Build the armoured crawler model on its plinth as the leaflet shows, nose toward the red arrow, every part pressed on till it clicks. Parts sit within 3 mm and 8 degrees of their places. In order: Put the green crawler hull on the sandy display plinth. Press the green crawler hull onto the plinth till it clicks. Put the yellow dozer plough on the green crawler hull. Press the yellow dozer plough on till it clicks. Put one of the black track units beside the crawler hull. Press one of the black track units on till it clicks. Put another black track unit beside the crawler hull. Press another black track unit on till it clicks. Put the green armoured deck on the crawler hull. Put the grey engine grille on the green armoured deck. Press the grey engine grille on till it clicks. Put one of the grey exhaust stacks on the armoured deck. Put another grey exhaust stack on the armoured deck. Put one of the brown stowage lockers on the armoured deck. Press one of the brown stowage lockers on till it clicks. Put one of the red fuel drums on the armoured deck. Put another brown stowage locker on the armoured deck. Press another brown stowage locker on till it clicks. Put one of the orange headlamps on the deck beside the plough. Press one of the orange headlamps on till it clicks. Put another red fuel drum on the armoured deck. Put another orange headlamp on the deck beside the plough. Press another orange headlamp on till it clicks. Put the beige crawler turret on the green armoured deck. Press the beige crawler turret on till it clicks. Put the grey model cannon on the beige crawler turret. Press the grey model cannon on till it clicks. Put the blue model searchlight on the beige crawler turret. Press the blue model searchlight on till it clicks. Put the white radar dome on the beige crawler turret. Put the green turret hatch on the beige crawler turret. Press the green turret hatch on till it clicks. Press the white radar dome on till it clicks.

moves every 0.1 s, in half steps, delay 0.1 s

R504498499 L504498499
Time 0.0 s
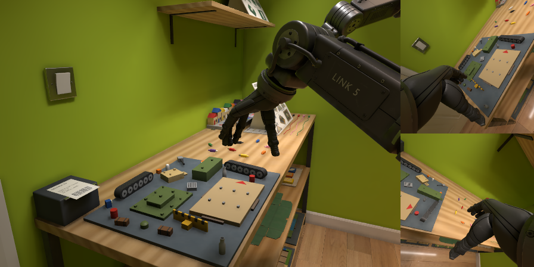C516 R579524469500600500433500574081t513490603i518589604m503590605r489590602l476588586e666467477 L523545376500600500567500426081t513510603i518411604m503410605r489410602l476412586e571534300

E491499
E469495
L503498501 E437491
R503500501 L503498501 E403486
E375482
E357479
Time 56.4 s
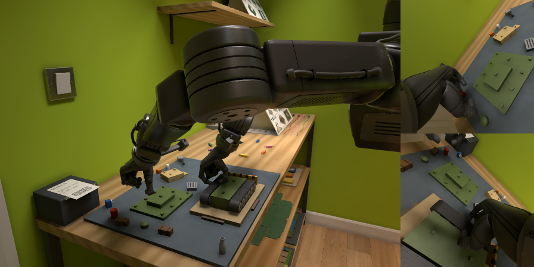C516 R508593431517597486413522543011t515522591i515554592m505537553r491536547l482535543e556513488 L460585408500600500568500427019t514483591i514438592m505464562r492466556l482467550e507509330

Rt499497500i499503500
R503498501t499496500i499503500
R499494503t499495499i499506499m500499503r500500502l500500501
R495492504502500499500m500499506r500499503l501498503
R484492509506500498500t500499499i500503499m500499506r500498506l500498505
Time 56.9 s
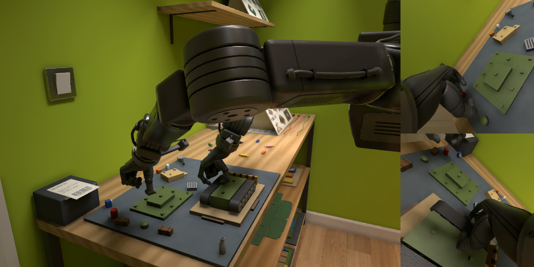C516 R508593431517597486413522543019t514517591i514560592m505537555r491536548l482535544e556513488 L460585408500600500568500427019t514483591i514438592m505464562r492466556l482467550e507509330

R474496512510500499500t500501500m500500505l500499502
R476506512m500500504r500500503l500500501
R486516509r500500502l501500501
R497526503r500500502e497510490
R501526502
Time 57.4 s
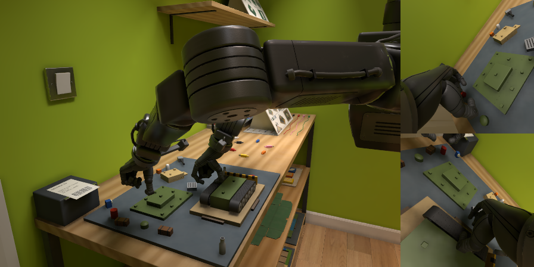C516 R504593433518598490413521544020t514517590i514562591m505536562r492534554l482533548e555514485 L460585408500600500568500427019t514483591i514438592m505464562r492466556l482467550e507509330

R503526503500500500500l500500502
R501522504r500500501
Rt501499503
hold
hold
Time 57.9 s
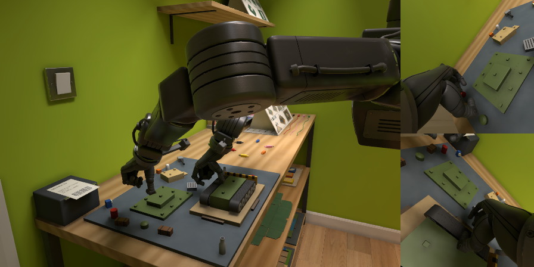C516 R504594433519598490413521544018t513518588i514562591m505536562r492534556l482533550e554514484 L461585408500600500568500427019t514483591i514438592m505464562r492466556l482467550e506508331

Rt502498504
Li500499502
Lt500504506i499494508
Rt502498505 Lt500514512i498483512
Lt500523512i499479510
Lt501523506i501483504
Rt502499505 Lt499514501i501490500
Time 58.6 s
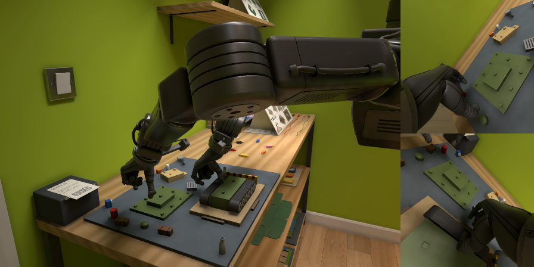C516 R504594433519598490413521544020t513517589i514562591m505536562r492534556l482533550e554514485 L461585408500600500568500427041t514496603i512421604m505464562r492466556l482467550e506508331

Lt499506499
hold
Rt503500505
hold
R505514503t503501504 L505500509500496500500t499491501i500505501
R505498503 L512500524500488500500i500510501
R507484508503498503500t503502504 L526508550499474498500i500508501
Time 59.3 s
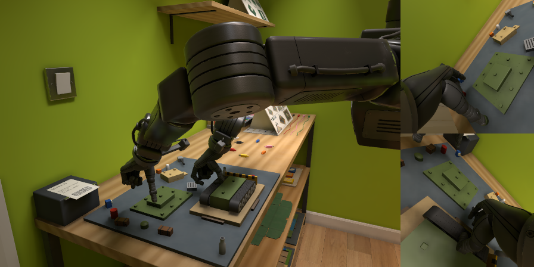C516 R503594433519598490413522544021t513516590i514562591m505536562r492534556l482533550e554514485 L461585408500600500568500427058t513508604i513413604m505464562r492466556l482467550e506508331

R512476519504496505500 L542518581500458500500t500495500i500506500
R522472543505490511500 L550526593500450500500
R535470571508484518500t499500499 L548528586501456502500t500494501i500506501r500500499
R544478595509480522500t498500497e552464586 L536522560501468502500t500497500i500502500r500499500
R551486610510478526500e566470597 L521514533501482502500t500496500i500504500e491514538
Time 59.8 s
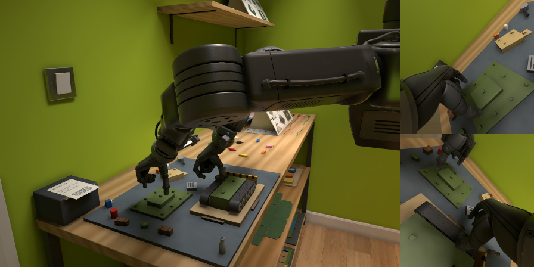C516 R506590439515599493410516541019t516518593i514562591m505536562r492534556l482533550e557510491 L467589422501600499584499446042t513498605i513424605m505464562r492466556l482467550e503514342

R552494614510476526500e577478599 Lt500492500i500508500m500500498r500500498l500500498
R552498612508476527500e588490600 Lt500501500i500499500m500500501r500501500l501500500
R548500598507478523500e586496588 Lm500500501
R538502576505484517500e574510569 Lr500500501l500500501
R526500550504490511500e554516546
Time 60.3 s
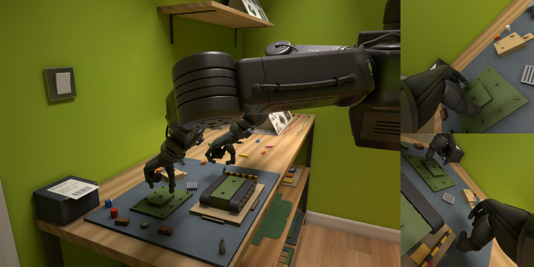C516 R514588461497600501403497526019t514518590i514562591m505536562r492534556l482533550e573506511 L470591426500600500588500453037t513495605i513427606m505464562r492467555l483467550e502515346

R514500525502494506500
hold
hold
hold
hold
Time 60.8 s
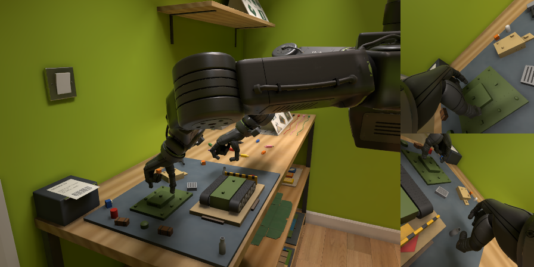C516 R517588468491600502403491521019t514518590i514562591m505536562r492534556l482533550e580507517 L470591426500600500588500453040t513497605i513425605m505464562r492466555l482467550e502515346

hold
hold
R502500499
L501500497
hold
R502500499
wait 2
L503514501
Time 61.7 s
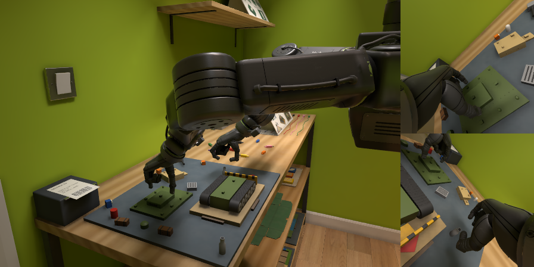C516 R517589468492600502403491521019t514518590i514562591m505536562r492534556l482533550e580508516 L469591426500600500588500453040t513497605i513425605m505464562r492466555l482467550e502516346

L504528501
L504538501
L502536499
L502524499
hold
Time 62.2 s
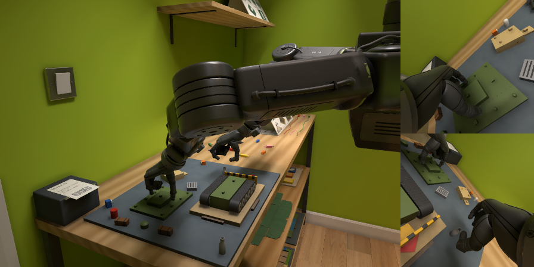C516 R517589468492600502403491521019t514518590i514562591m505536562r492534556l482533550e580508516 L470597426500600500588500453040t513497605i513425605m505464562r492466555l482467550e502519347

hold
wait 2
Rt500504500i500495500 Lt500496500i500504500
hold
R502498499t500501500i500499500 Li500504500
Rt500504499i500498499m500500499r500500499l500500499 Lt500497500i500505500
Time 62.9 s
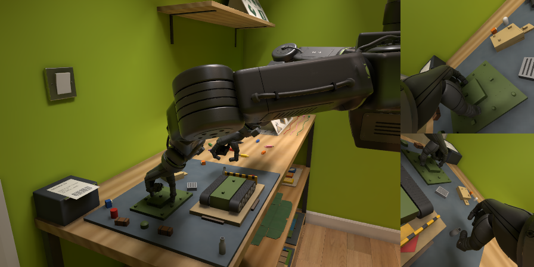C516 R517589468492600502403491521015t514520590i514558591m505536562r492534556l482533550e580508516 L470598426500600500588500453036t513494605i513428605m505464562r492466555l482467550e502520348

Rt500501500i500499500m500501500r500500499l501500500 Lt500497500
Ri501496499 Lt500497500i500505500
Ri500499501m500500501r500500501l500500501 Lt500497500i500505500
Rt500501500i500498500r500500501 Lt500501500i500501500
Rt500501500i500501501 Lt500494499i500506499m500500499r500500499l500500499
Rt501500500i500501500 Lt501488499i501511499m500500497r500500498l500500498
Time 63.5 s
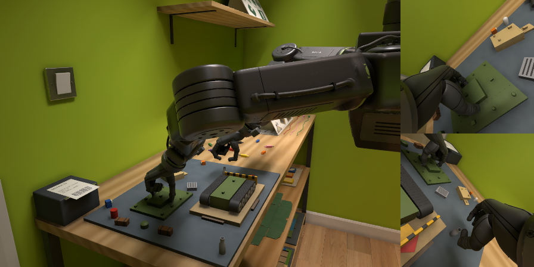C516 R517589468492600502403491521011t514523590i514556591m505536563r492534556l482533550e580508516 L470598426500600500588500453030t512492605i513434605m505464562r492466555l482467550e502520348

Rt500499500 Lt501484498i501514498r500500497l501500498
Lm500500497l501500498
Lt501483498i502516497m500500497r500500498l501499498
Lr500500498
R502498499 Lm500500497r500500498l500500498
Li501516497r500500498l500500498
R502494499499500498500
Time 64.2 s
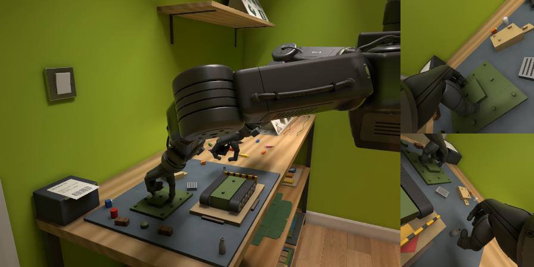C516 R517589468492600502403491521012t514522590i514557592m505536563r492534556l482533550e580508516 L470598426500600500588500453028t513490604i513435605m506464557r492466551l482466546e502520348

R500486500498500494500 Lm500500498r500500498l500500498
R500480500498500488500
R500478500498500486500
R500482500498500488500 L502494499m500499499r500499499l500499499
R500488500498500492500 L504484499502502499500
